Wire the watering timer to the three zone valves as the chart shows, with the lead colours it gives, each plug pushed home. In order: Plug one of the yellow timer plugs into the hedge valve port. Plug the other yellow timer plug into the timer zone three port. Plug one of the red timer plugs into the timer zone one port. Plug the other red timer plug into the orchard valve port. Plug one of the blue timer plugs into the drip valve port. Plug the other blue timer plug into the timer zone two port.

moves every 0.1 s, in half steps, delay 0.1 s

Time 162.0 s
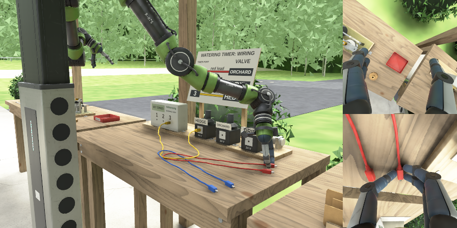C510 R590592489519598501538492592012t500486646i512515646m488515647e508500501 L381500731526588539593488465126t500575645i512426647m488426647e366491640

Rt500505498i500497499m500496498
Rt500515493i500490496m500489495
Rt500524487i500483492m500482491
Rt500525486i500481491m500480491
R498502499t500524487
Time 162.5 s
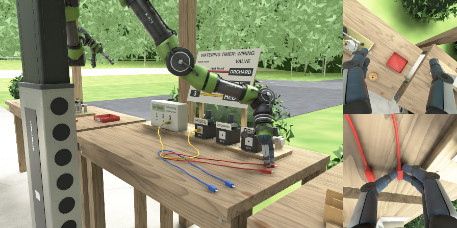C510 R590592489519598501538492592008t500488645i512513646m488513646e508500501 L382500731526588539593488465126t500575645i512426647m488426647e366491640

hold
R497500497t500523488
R488488495
R475474492500498497500
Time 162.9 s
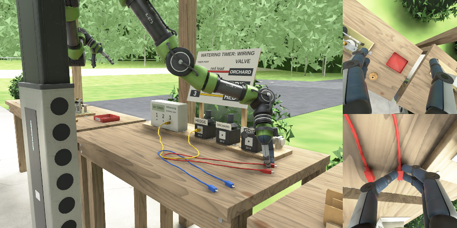C510 R590592489519598502538491592007t500488644i512513646m488513646e508500501 L382500731526588539593488465126t500575645i512426647m488426647e366491640

R452456498500496494500t500518492i500486494m500485494
R428444510498492490500t500516493i500487495m500486495
R405440532497488485500t500517492i500486494m500485494
R388440552497484482500t500520490i500484493m500483492
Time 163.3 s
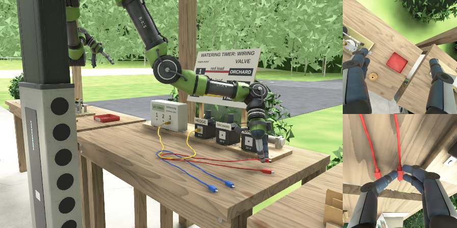C510 R583586490522598501535491593008t500488644i512513646m488513646e496506500 L382500731526588539593488465126t500575645i512426647m488426647e366491640

R377446574497482482500t500522489i500482492m500481492
R373452589498478480500t500523488i500481491m500480491
R371460600500476482500
R371466606501472483500
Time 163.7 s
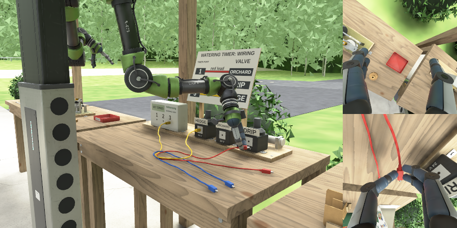C510 R565577502532595502524489596007t500488644i512513646m488513646e470514501 L381500731526588539593488465126t500575645i512426647m488426647e366491640

R375472611504470485500
R375476614507468488500
R378480617509468492500
R382484618510466495500
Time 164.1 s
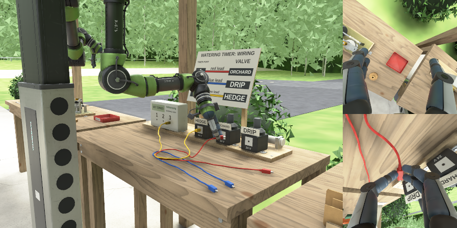C510 R545573520539592509508487599007t500488644i512513646m488513646e449515495 L381500731526588539593488465126t500575645i512426647m488426647e366491640

R385488620510464498500
R387490622510462501500
R390490624510462503500
R390492624510462506500
